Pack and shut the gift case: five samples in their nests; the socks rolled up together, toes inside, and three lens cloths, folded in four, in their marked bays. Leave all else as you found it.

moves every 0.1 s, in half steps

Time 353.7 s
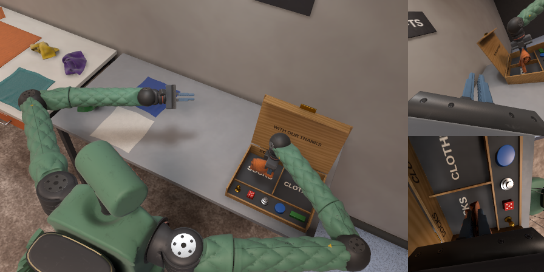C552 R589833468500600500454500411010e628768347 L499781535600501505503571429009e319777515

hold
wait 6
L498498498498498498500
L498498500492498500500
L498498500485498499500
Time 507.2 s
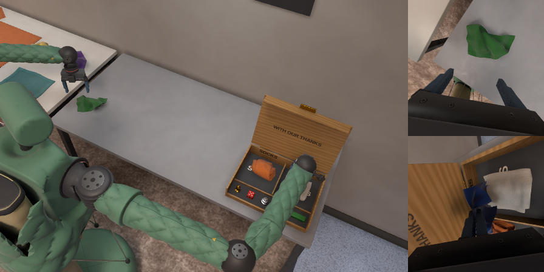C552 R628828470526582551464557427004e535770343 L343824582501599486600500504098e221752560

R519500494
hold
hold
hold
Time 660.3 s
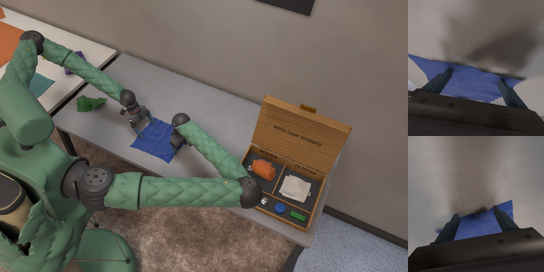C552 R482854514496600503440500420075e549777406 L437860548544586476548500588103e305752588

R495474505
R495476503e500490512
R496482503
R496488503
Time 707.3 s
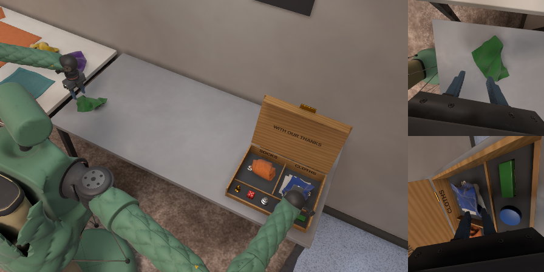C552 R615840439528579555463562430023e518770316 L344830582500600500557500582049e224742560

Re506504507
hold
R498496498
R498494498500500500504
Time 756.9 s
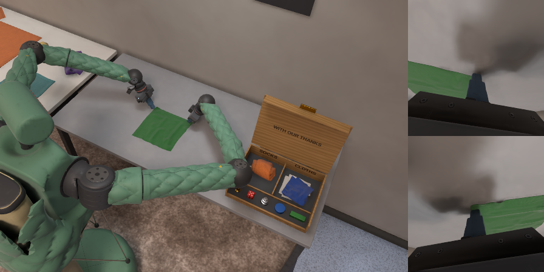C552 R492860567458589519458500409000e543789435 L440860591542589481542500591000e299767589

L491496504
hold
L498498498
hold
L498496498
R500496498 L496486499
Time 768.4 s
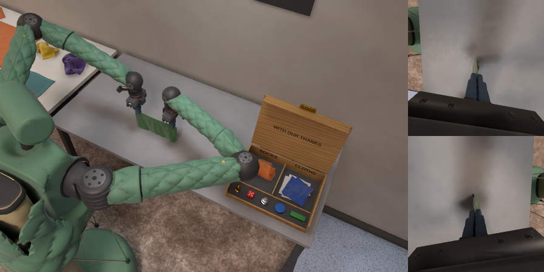C552 R473831531499600499454499411002e546768429 L427831554500600499546501589002e314725581

R505516513494500501500 L505516513495500503500
R508520519493500504500 L508520519493500504500
R509518525489500506500 L511518524489500506500
R512514528487500507500 L512516528487500507500
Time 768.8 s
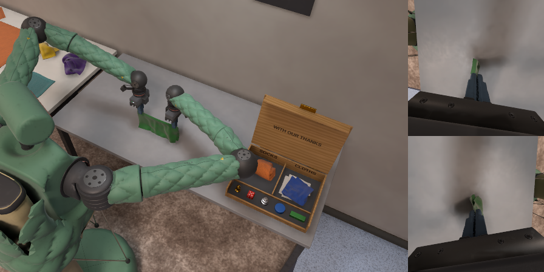C552 R475836535496600492454491412002e545770433 L429836559496600492546509588002e316730583

R514510530487500507500 L514510530485500507500
R514508530485500507500 L514510530485500507500
R514508530485500507500 L514508530485500507500
R512512530483500508500 L512512528483500508500e532542506
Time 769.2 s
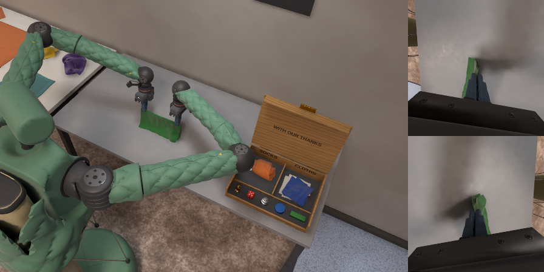C552 R479838542490598481455479413002e544771440 L433838565491598481545521587002e319737584

R512514528483500508500 L512514528483500508500
R512514528484500510500 L512516528484500510500
R513516526484500510500 L512516526484500510500
R512516526482500510500 L513516526482500510500
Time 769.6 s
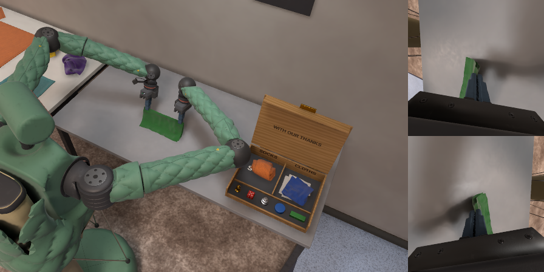C552 R482842548483594469457465417002e541774448 L436842571484594469543535583002e325745585

R512518526481500508500 L511518524481500508500
R511520524481498508500 L511520524481500508500
R511520522482500510500e473520559 L509520525482500510500
R509520523480500510500 L511522522480500510500
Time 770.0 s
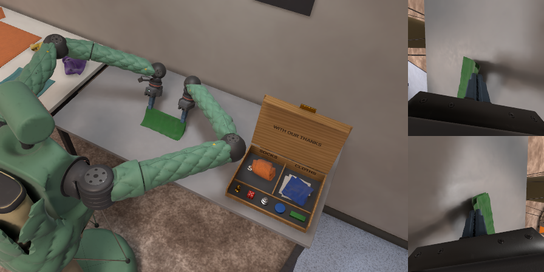C552 R485847553477587456460450423002e537777457 L439847577478587456540549577002e331754585

R511520522480500510500 L510522520480500510500
R509524523479500508500 L509524523482500510500
R509524523481500508500 L509524523482500510500
R508524521484500510500e465514560 L508524521482500510500
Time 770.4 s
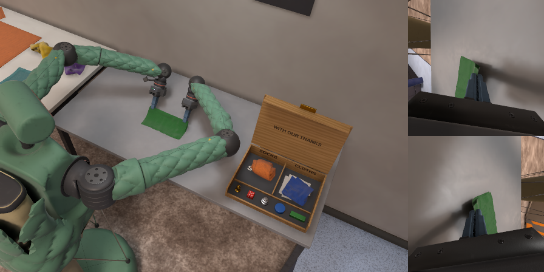C552 R487853558471578444464437431002e532781467 L441853582472578444536563569002e339764584

R508522519484500510500e462502565 L508524519484500510500
R508518519485500507500e461494567 L508520517485500507500
R505512513489500504500e465496558 L504514511489500504500
R502508508493500504500e472504543 L502510508493500504500
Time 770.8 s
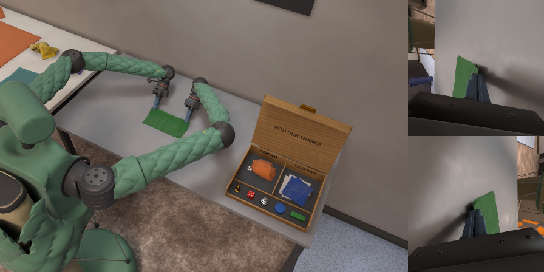C552 R489857562467570437467429438002e527779476 L443857585468570437533571562002e346772582

R500500502e480508531 L501500504496500503500
Re482510524
hold
hold
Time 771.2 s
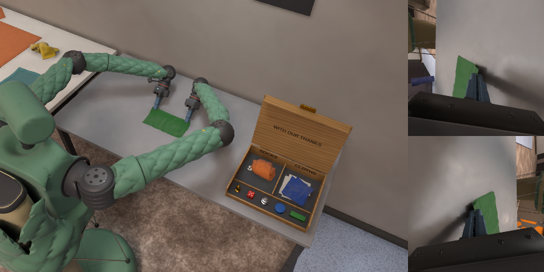C552 R489857562467570436468428438002e526778477 L444857585467570436532572562002e348774581

R498498500500500500513 L496498499500500500513
hold
hold
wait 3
L498496500
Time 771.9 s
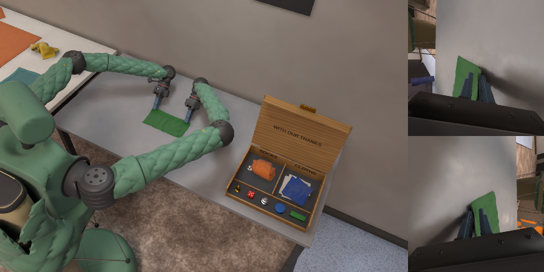C552 R489858562466569436468428438015e526778477 L443857585467570436532572562015e348774581

R499496504 L501496504
R502496510 L504498509
R507496515 L505498515
R510496518 L508498521
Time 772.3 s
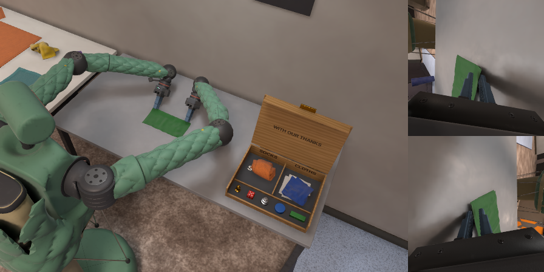C552 R490857564466569436468428438015e525779479 L445857587467569436532572562015e350774580

R511494524e467496548 L509494525
R510490527e463482550 L511490524
R509482525 L509484523
R510476518 L508478519
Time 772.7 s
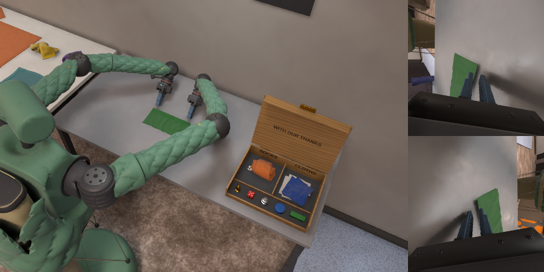C552 R493856570466569436468428438015e521775484 L447856593467569436532572562015e354775578

R507466515 L505466515
R504460511e476486533 L504460509
R501472506 L501472504
R498484500
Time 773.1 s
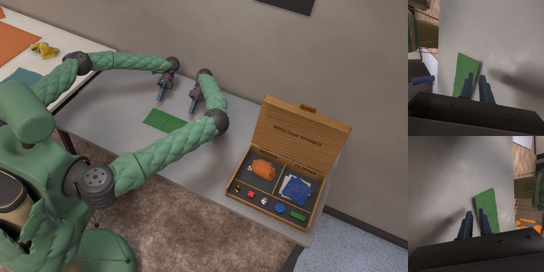C552 R494850572466569436468428438015e520770486 L449850595467570436532572562015e356773578

L498496498
hold
R498498498500498500503 L496496499500500500503
R495492497504496501500 L492492500502500500500
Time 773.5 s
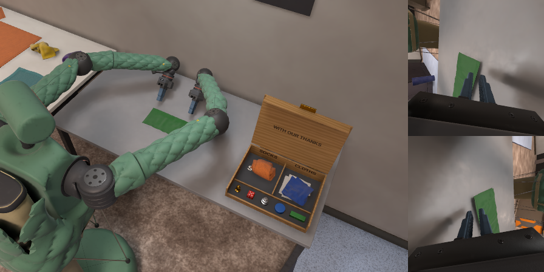C552 R494850572467569436468428438018e520770486 L449850595467569436532572562015e356773578

R491486496509494502503 L487488499504500497500
R489478494515490503500 L483482495507500494500
R486474493521484504504 L476478495509500494503e489482506
R478474490526480505500 L473474495511500494500e485478505
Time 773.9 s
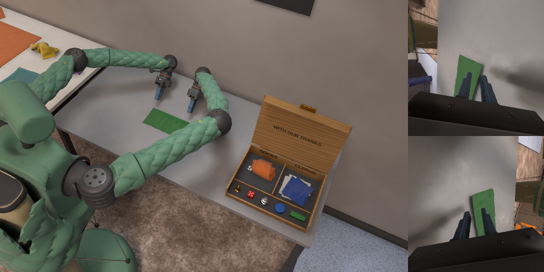C552 R493847572470575441475434429025e523767482 L446847595469573439534568565021e350768580

R471480488527478505504e509492486 L475474497511500494500e481484508
R473486489523476503500e505490493 L481480498507500496500
R478488494519472504504e497490505 L487484499
R480504492517470503500 L491498498502500500500
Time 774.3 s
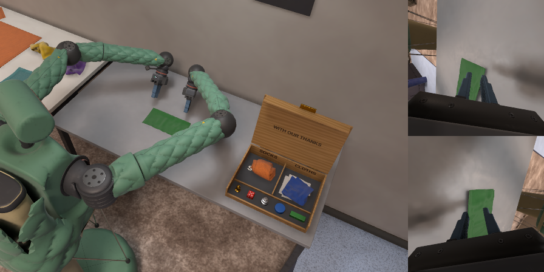C552 R488844570477583450491447416033e527763477 L442843595471577443536564568021e344761582

R480502494517470503504 L492498500502500500500
R478494494517470503500 L494490499504500497500
R476496491517470503504 L491490496
R474498491517470503500 L491490496504500497500
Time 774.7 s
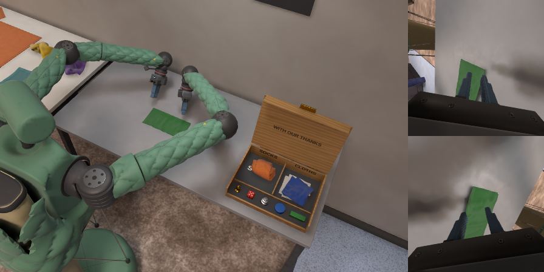C552 R484845568486589456511457410041e528762475 L441843595472578445536562569021e342760583

R474500491519470502505 L491492498
R474500491516470501500 L492492500
R474500491516470501504 L492492500502500500503
R472500494517470503500 L491492498
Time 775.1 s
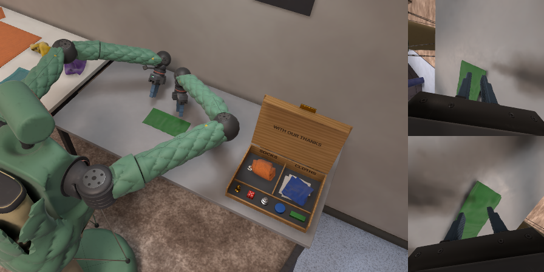C552 R479845567493594465532469410050e530762472 L440842594472579446537561570021e340759583

R474500493517470503504e500502500 L491494498504502499500
R474500491517470503500 L491494498
R472500492519468502504 L491492498504500497500
R472500494517470503500 L491492498
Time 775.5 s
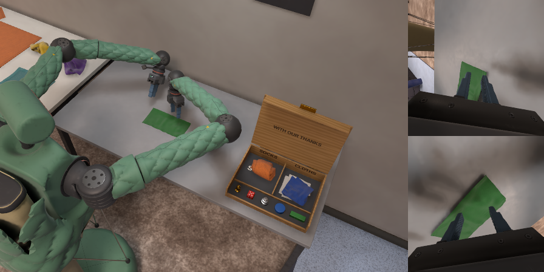C552 R474846565498597477551481416058e531761469 L439841594473581448538559571024e338757584

R472500494517470503504 L491492498502500498500
R474500493517470503500 L491494498502500500500
R476502495517470503504 L489494498504500499500
R476502495519470502500 L491492498
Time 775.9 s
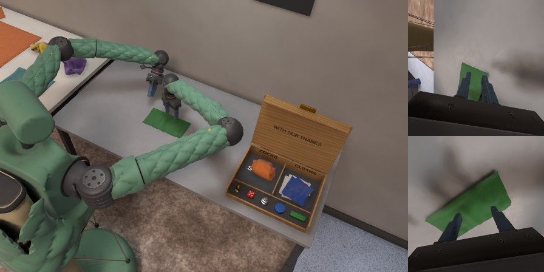C552 R469847564500599488569492428066e533762466 L437840594473582449538557572024e336756584

R476502495516470501500 L487490499504500497503
R476506495515472501500 L476486495507502494500
R474510495511476502500e499512504 L460480494512502491508
R478516492506480501500e497512507 L440476488518504488500
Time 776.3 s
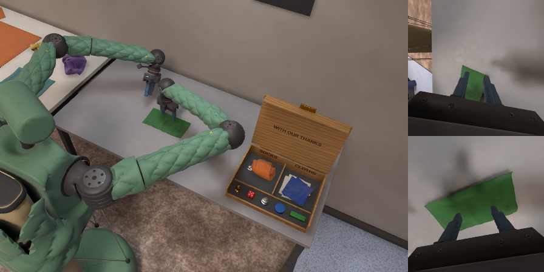C552 R464849564500600499582499443066e534764463 L433838593476585454541552575032e328752585

R482520491502484500503 L426474487522504487504
R486524493500488500500 L419478484522504487500
R492518500500490500500 L426472487522506487503
R498520498500492500500 L430476486520506488500e420468496
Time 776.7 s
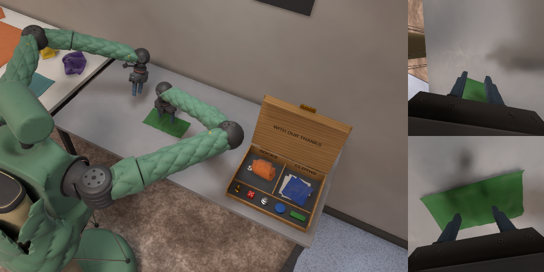C552 R461854563500600500587500451069e534765464 L418833590483594469548535580039e307742586

R497518496500494500500 L434478487518504488503
R497516496 L436478489518504488500
R496514499 L440482488516504490500
R496512499 L445482489514504491500
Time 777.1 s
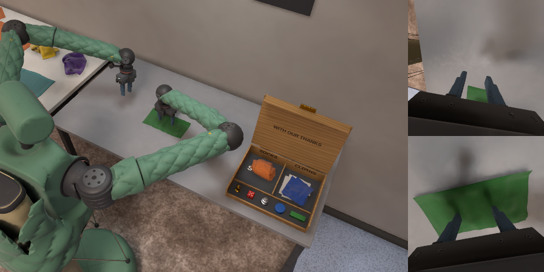C552 R461857562500600500589500454069e534768465 L406830588490598481552522582042e290736584

R498510498 L451482490512502491505
R500508498 L455484491513502493500
R500506500 L460486492513504493500e459490490
R500506500 L464486493511504494500
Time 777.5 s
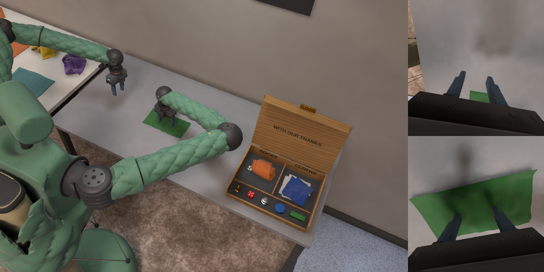C552 R461860563500600500589500454069e534769465 L395827587496600492555509583047e277733581

R498506498 L468488492509502494500
R498504498 L472488494507500496500
R498502498500500500497 L476490493505502497503
R500504498 L481492496505502497500
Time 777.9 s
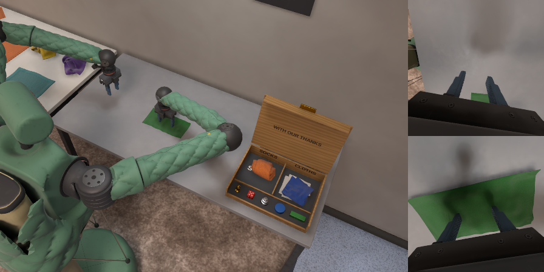C552 R461861563500600500589500454069e534770465 L389825585499600498557502582047e269731579

L487494497
L493494497502500500500
hold
hold
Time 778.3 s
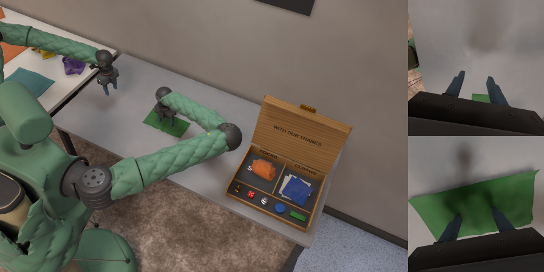C552 R461861563500600500589500454066e533770465 L388824585500600500557500582050e267731578

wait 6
L499496496
hold
hold
hold
R500504498500500500497
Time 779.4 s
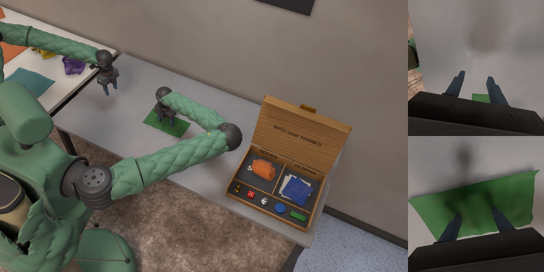C552 R461861563500600500589500454066e533770465 L388824585500600500557500582050e267731578

R500504498500500500496
R500504498500500500490
hold
R500504498500500500506
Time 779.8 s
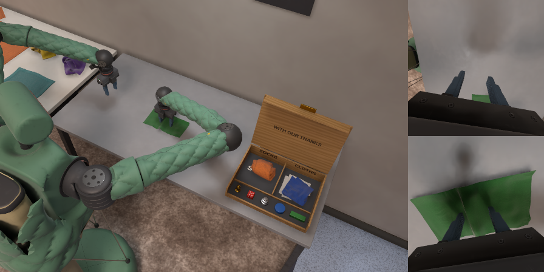C552 R461861563500600500589500454055e533770465 L388824585500600500557500582050e267731578

hold
hold
hold
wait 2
R499504496500500500497
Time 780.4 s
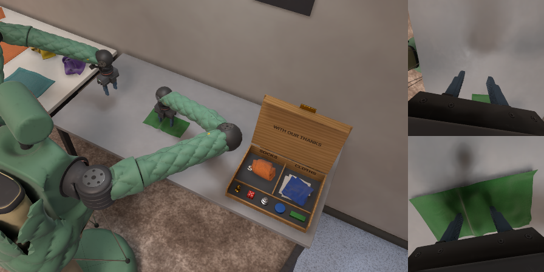C552 R461861563500600500589500454061e533770466 L388824585500600500557500582050e267731578

hold
hold
hold
R500504498500500500496
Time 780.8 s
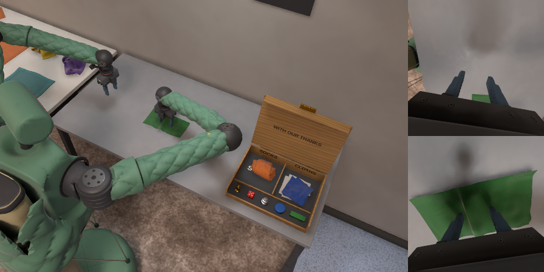C552 R461861563500600500589500454055e533770465 L388824585500600500557500582050e267731578

hold
hold
hold
R499504496500500500497
hold
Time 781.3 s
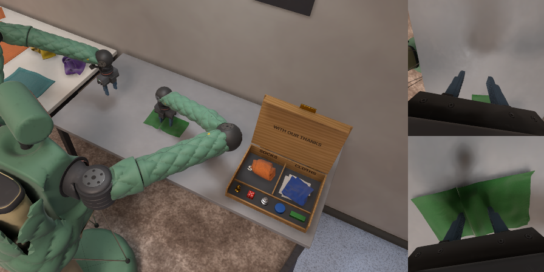C552 R461861563500600500589500454052e533770465 L388824585500600500557500582050e267731578

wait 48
R499504496498500500496
hold
hold
hold
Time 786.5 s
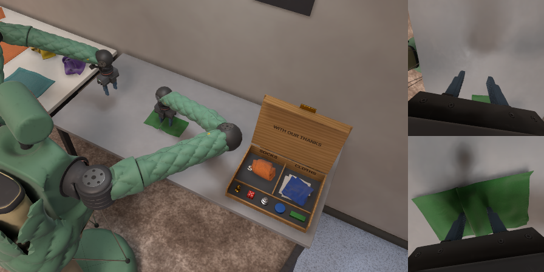C552 R461861563500600500589500454048e533770466 L388824585500600500557500582050e267731578

R502504498500500500496
hold
hold
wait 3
R500504498500500500497
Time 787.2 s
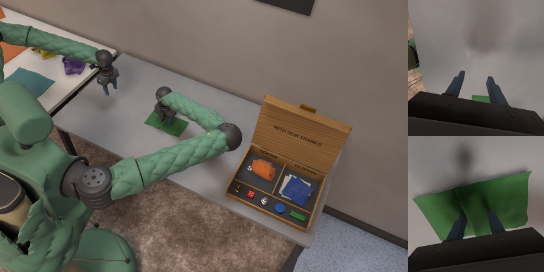C552 R461861563500600500589500454044e533770465 L388824585500600500557500582050e267731578

hold
hold
hold
R499504496500500500496
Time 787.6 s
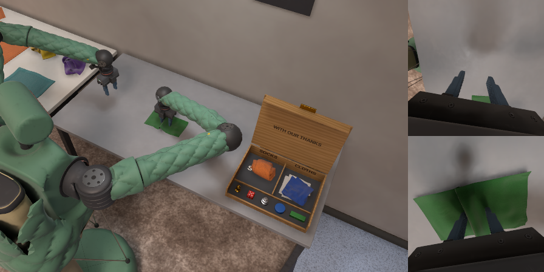C552 R461861563500600500589500454038e533770466 L388824585500600500557500582050e267731578

hold
hold
hold
R499504496500500500497
hold
